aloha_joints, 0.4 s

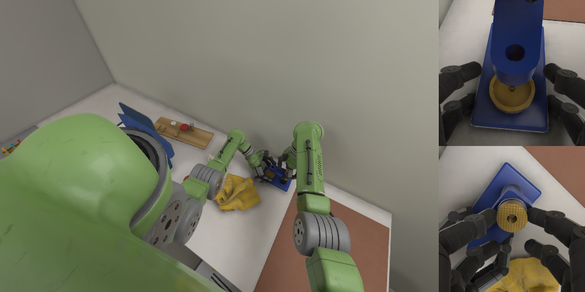R joints -28 35 22 45 46 -128 -154, 581 67 976, 0 0 -100, -67 -74 0, 27, tips 19 -21 147, 18 22 148, -18 21 147, -18 -21 147. L joints 15 15 31 33 84 -103 21, 585 128 888, 15 -77 -62, -98 -19 0, 59, tips 18 38 147, 18 -37 146, -18 -44 147, -18 43 147. Torso joints 811. Base. Head 39 51. Camera 93 49 1651, 48 39 -78, 63 -78 0
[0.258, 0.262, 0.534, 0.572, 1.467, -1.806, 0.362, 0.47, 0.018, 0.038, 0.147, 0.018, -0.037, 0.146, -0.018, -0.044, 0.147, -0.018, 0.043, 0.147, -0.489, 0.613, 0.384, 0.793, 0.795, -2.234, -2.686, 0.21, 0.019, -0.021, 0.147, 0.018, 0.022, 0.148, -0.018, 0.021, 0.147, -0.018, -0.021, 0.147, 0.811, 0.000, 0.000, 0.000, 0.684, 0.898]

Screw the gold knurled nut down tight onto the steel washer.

[0.260, 0.260, 0.536, 0.573, 1.466, -1.807, 0.364, 0.47, 0.018, 0.038, 0.147, 0.018, -0.038, 0.146, -0.018, 0.000, 0.135, -0.018, 0.001, 0.135, -0.489, 0.670, 0.407, 0.649, 0.736, -2.140, -2.048, 0.08, 0.019, -0.010, 0.143, 0.018, 0.005, 0.141, -0.018, 0.006, 0.141, -0.018, -0.006, 0.141, 0.811, 0.000, 0.000, 0.000, 0.683, 0.898]
